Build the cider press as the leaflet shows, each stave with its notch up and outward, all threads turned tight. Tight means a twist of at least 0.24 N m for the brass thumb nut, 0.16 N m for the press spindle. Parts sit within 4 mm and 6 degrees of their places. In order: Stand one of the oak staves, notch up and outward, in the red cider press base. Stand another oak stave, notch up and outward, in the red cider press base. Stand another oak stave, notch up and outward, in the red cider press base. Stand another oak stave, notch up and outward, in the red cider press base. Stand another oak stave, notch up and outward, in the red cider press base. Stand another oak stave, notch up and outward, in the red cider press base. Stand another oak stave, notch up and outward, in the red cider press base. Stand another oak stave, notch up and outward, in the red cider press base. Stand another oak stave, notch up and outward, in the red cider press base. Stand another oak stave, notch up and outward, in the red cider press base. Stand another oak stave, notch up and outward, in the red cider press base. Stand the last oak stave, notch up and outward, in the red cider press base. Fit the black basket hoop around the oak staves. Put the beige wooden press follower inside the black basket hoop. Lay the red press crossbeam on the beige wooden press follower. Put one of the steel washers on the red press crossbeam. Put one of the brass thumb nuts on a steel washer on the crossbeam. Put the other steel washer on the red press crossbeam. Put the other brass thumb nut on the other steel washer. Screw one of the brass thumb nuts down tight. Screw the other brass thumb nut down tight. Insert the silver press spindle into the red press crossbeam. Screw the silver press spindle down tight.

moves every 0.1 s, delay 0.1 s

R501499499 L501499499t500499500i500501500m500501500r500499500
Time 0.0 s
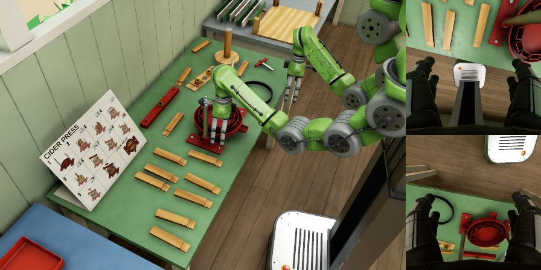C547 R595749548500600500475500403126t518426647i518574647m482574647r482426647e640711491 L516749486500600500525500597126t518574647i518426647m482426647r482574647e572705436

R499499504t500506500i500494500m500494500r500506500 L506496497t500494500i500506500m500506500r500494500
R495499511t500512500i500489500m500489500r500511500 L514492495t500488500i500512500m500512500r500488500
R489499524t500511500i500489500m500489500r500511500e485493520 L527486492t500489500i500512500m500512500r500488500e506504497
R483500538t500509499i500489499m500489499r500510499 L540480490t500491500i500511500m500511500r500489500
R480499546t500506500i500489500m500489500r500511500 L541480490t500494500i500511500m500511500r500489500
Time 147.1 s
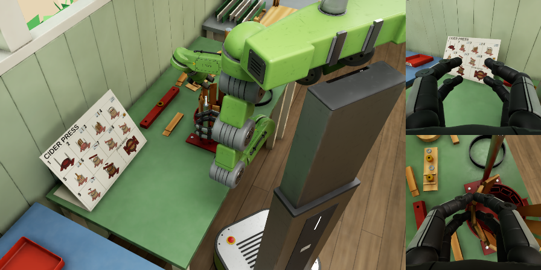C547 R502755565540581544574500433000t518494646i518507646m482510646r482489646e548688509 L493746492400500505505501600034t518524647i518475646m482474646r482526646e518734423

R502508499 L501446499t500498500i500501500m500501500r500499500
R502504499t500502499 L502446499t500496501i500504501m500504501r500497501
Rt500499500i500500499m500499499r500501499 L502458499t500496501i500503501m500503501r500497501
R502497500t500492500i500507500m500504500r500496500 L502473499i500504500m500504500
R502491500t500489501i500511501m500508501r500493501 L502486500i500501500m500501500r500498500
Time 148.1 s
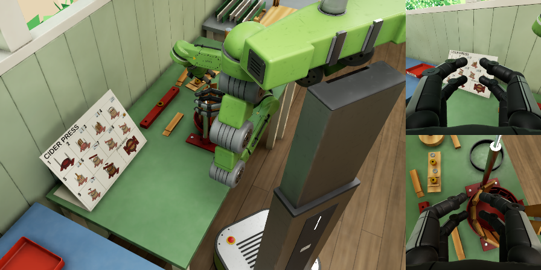C547 R502745565539581544574501433024t518480646i518520646m482519647r482480646e549686509 L493719492400499505505500600019t518518647i518482646m482481646r482518646e518733423

R502487500
R501495500r500497500
hold
hold
hold
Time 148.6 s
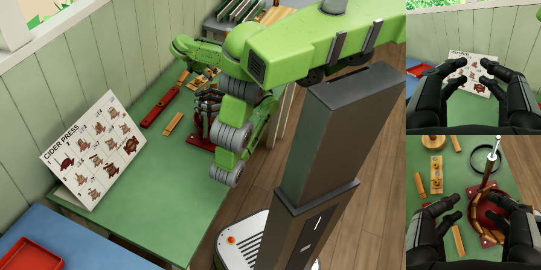C547 R502741565539581544574500433043t518471646i518530646m482530647r482471646e549683509 L493719492400499505505500600020t518518647i518482646m482481646r482518646e518733423

hold
hold
L503499499
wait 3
B502498501
B510494506
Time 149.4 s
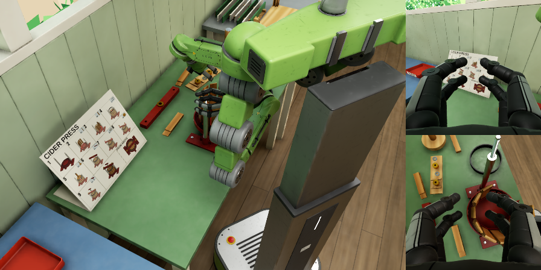C547 R502741565539581544574500433043t518471646i518530646m482530647r482471646e549683509 L494719492400499505505500600020t518518647i518482646m482481646r482518646e518733423

B521489512
B531483518
B540478522
B547475526
B552473528
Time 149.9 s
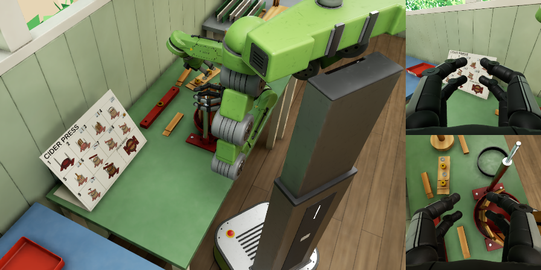C547 R497740574537581546577501436043t518471646i518530646m482530647r482471646e546683522 L492719500400499500500500600020t518518647i518482646m482481646r482518646e519733435

B553472529
B552473529
B548475527
B543477524
B535481520
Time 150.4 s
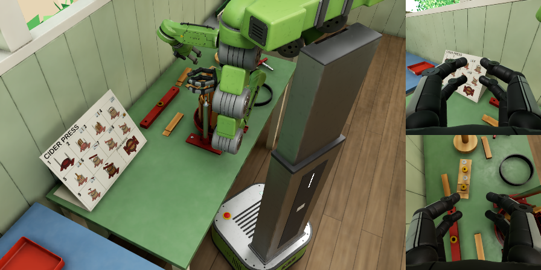C547 R482741597532581549583500445043t518471646i518530646m482530647r482471646e537683549 L485719524401499489489501599020t518518647i518482646m482481646r482518646e520733459

B525486515
B515492508
hold
hold
hold
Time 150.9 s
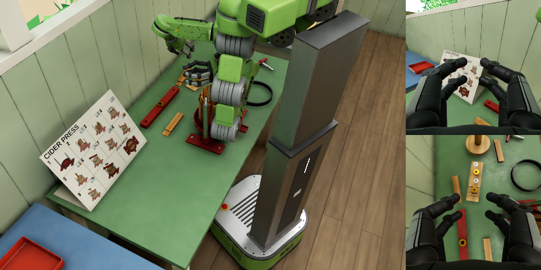C547 R475741607530581550586500449043t518471646i518530646m482530647r482471646e533683560 L482719533401499485485501599020t518518647i518482646m482481646r482518646e519733470

hold
hold
hold
hold
hold
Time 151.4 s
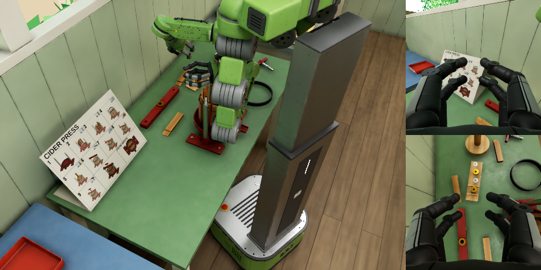C547 R476741606530581551586500449043t518471646i518530646m482530647r482471646e533683560 L482719532401499485485500599020t518518647i518482646m482481646r482518646e519733470

hold
R502498499493500504500t500501500i500499500m500498500r500501500
R502498501485500509500t500507500i500493500m500493500r500507500
R504498504474500516500t500508500i500492500m500492500r500508500
R505499505467500520500t500503499i500494499m500494499r500506499
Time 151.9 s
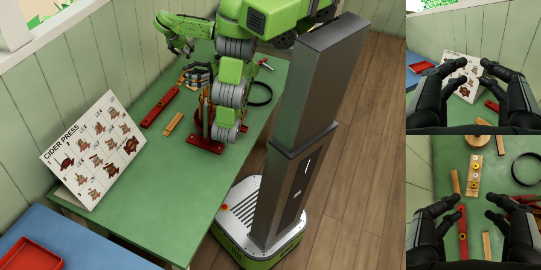C547 R475741605525587542586500449040t518472646i518528646m482528647r482472646e535684563 L482719532401499485485500599020t518518647i518482646m482481646r482518646e519733470

R504498505471500518500t500501500i500499500m500499500r500501500
R503498503479500512500t500504500i500496500m500496500r500504500
R501498500489500506500t500503501
R500498498t500504500i500496500
Ri500496499m500495499r500504499
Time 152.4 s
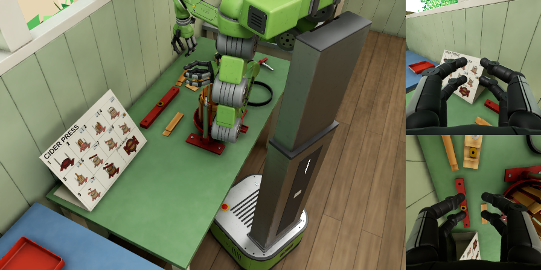C547 R476741606500600501586500449025t518480646i518521646m482520646r482479646e545689574 L482719532401499485485501599020t518518647i518482646m482481646r482518646e519733470

Ri500499500m500499500r500501500
Rt500503499i500496499m500496499r500504499
Rt500501500i500499500m500499500r500501500 B499496503
Rt500504499i500494498m500494498r500506498 B497488509
Rt500499501i500502501m500502501r500498501 B494479517
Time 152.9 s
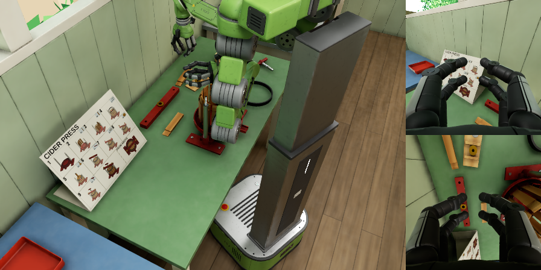C547 R475741606500600500586500449018t518483646i518517646m482516646r482483646e545689574 L482719532401499484484500599020t518518647i518482646m482481646r482518646e520733470

B492471523
B490464529
B489456534
B487450539
B486445544
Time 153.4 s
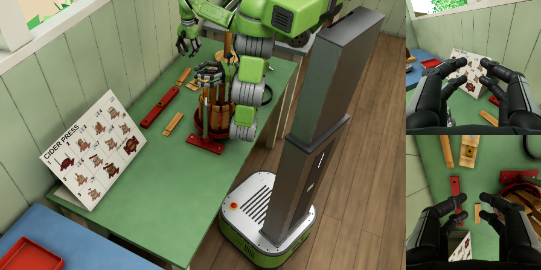C547 R482740603500600501590500457020t518482647i518518647m482518647r482482647e555689578 L495719530403499475475500597020t518518647i518482646m482481646r482518646e539733473

B485440548
B485436551
B484433553
B484432554
B484432554
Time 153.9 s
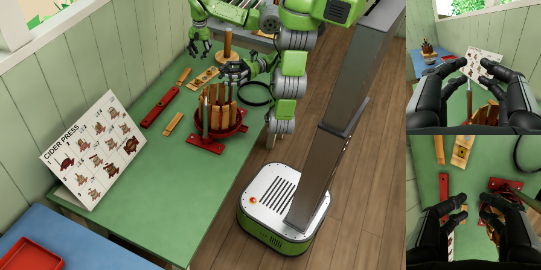C547 R495741600500600501597500474020t518482647i518518647m482518647r482482647e571689588 L521719531409499458458500591020t518518647i518482646m482481646r482518646e574733482

B484432553
B484433553
B484437550
R501500500 B485441547
B486445543
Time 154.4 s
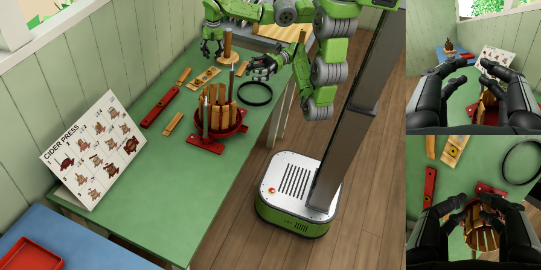C547 R510740600500600500600500494020t518482647i518518647m482518647r482482647e586689603 L550719537419499441441500581020t518518647i518482646m482481646r482518646e611733499

B488451540
B489457535
B491464528
B493472522
B495481516
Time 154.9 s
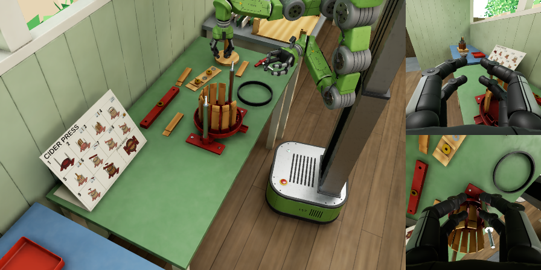C547 R521741602500600500600500508020t518482647i518518647m482518647r482482647e596689615 L569719545428499430430501572020t518518647i518482646m482481646r482518646e634733516

B496489509
R500499497500500500500
hold
hold
hold
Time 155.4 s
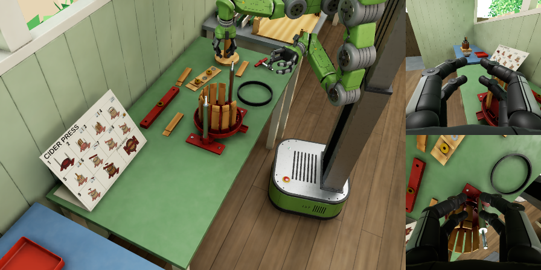C547 R523740602500600500599500511020t518482647i518518647m482518647r482482647e597689618 L572719547431499428428500569020t518518647i518482646m482481646r482518646e639733520

hold
hold
R502500501 L502500502
R501504500e499505500 L502505500e500505501
R501511500e499512500 L501512500e500513500
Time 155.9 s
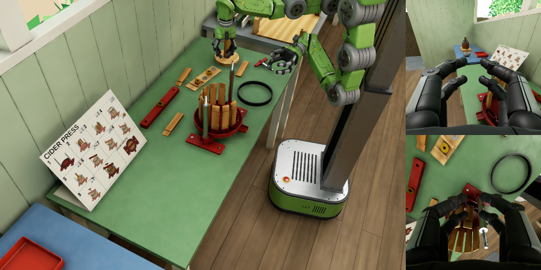C547 R523741602500600500599500511020t518482647i518518647m482518647r482482647e598689618 L572719547430499428428500570020t518518647i518482646m482481646r482518646e639733520

R501518500e499519500 L501518500e500519500
R501524500e500522500 L501523500e500521500
R501526501e500524500 L502526500e500521499
R502523501e500522500 L502523501e500521500
R501520501e500520500 L502520501e500521501
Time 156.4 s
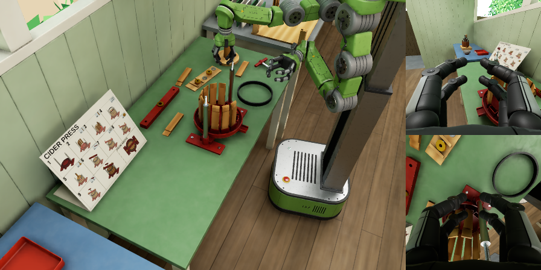C547 R523752602500600500599500511020t518482647i518518647m482518647r482482647e598699618 L572730547431499428428500569020t518518647i518482646m482481646r482518646e639742520

R501519500e499520500 L502519500e500521501
R501519500e499521500 L501519500e500521501
R501520500e499521500 L501521500e500521501
R501521500e500521500 L501521501e500521501
R501520500e500520500 L502520501e500521501
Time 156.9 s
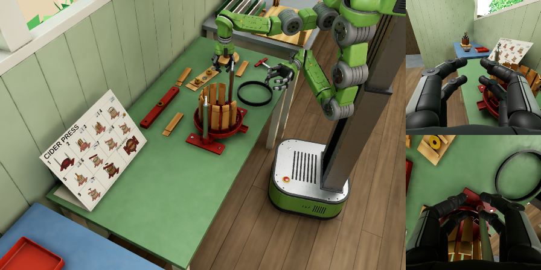C547 R523763602500600500599500511020t518482647i518518647m482518647r482482647e598710618 L572741547431499428428500569020t518518647i518482646m482481646r482518646e640753520

R501519501e500520500 L502520501e500521500
R501518501e499520500 L501519500e500521500
R502515500e499518500 L501514500e500521501
R501508500e499512500 L502508500e500515502
L502502501
